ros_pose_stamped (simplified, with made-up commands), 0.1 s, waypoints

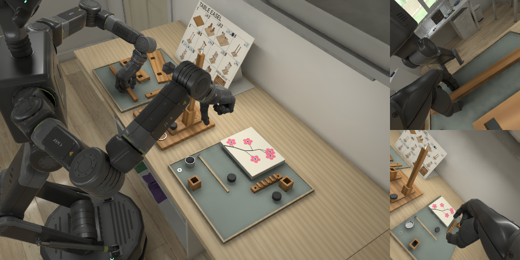R 504 -340 1192, 0 1 -100, 87 50 1, 26, tips 15 18 124, 15 75 126, 6 44 74, -10 40 66, -21 39 60. L 308 257 895, -1 0 -100, 97 25 -1, 32, tips 15 -23 124, 24 -70 125, 6 -71 126, -10 -40 66, -22 -40 59. Base. Camera 237 -1059 1887, 20 68 -70, 96 -28 0
right_pose: {position: {x: 0.5044, y: -0.3403, z: 1.1922}, orientation: {x: -0.502, y: -0.865, z: -0.004, w: 0.001}}
right_gripper: {position: 0.0260}
right_thumb: {thumb_x: 0.0146, thumb_y: 0.0182, thumb_z: 0.1244}
right_index: {index_x: 0.0153, index_y: 0.0748, index_z: 0.1257}
right_middle: {middle_x: 0.0065, middle_y: 0.0438, middle_z: 0.0741}
right_ring: {ring_x: -0.0099, ring_y: 0.0403, ring_z: 0.0661}
right_little: {little_x: -0.0214, little_y: 0.0387, little_z: 0.0599}
left_pose: {position: {x: 0.3077, y: 0.2566, z: 0.8949}, orientation: {x: -0.613, y: -0.790, z: 0.005, w: 0.003}}
left_gripper: {position: 0.0324}
left_thumb: {thumb_x: 0.0152, thumb_y: -0.0230, thumb_z: 0.1242}
left_index: {index_x: 0.0236, index_y: -0.0704, index_z: 0.1253}
left_middle: {middle_x: 0.0062, middle_y: -0.0706, middle_z: 0.1257}
left_ring: {ring_x: -0.0098, ring_y: -0.0401, ring_z: 0.0661}
left_little: {little_x: -0.0217, little_y: -0.0396, little_z: 0.0592}
base: {forward: 0.0000, left: 0.0000, turn_left: 0.000}

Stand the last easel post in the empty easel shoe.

right_pose: {position: {x: 0.5044, y: -0.3406, z: 1.1920}, orientation: {x: -0.507, y: -0.862, z: -0.003, w: 0.001}}
right_gripper: {position: 0.0267}
right_thumb: {thumb_x: 0.0148, thumb_y: 0.0184, thumb_z: 0.1244}
right_index: {index_x: 0.0154, index_y: 0.0753, index_z: 0.1257}
right_middle: {middle_x: 0.0065, middle_y: 0.0438, middle_z: 0.0742}
right_ring: {ring_x: -0.0099, ring_y: 0.0404, ring_z: 0.0661}
right_little: {little_x: -0.0211, little_y: 0.0386, little_z: 0.0600}
left_pose: {position: {x: 0.3078, y: 0.2567, z: 0.8958}, orientation: {x: -0.614, y: -0.789, z: -0.001, w: -0.001}}
left_gripper: {position: 0.0106}
left_thumb: {thumb_x: 0.0153, thumb_y: -0.0345, thumb_z: 0.1242}
left_index: {index_x: 0.0236, index_y: -0.0588, index_z: 0.1253}
left_middle: {middle_x: 0.0062, middle_y: -0.0584, middle_z: 0.1251}
left_ring: {ring_x: -0.0098, ring_y: -0.0401, ring_z: 0.0663}
left_little: {little_x: -0.0211, little_y: -0.0396, little_z: 0.0586}
base: {forward: 0.0002, left: -0.0001, turn_left: 0.000}
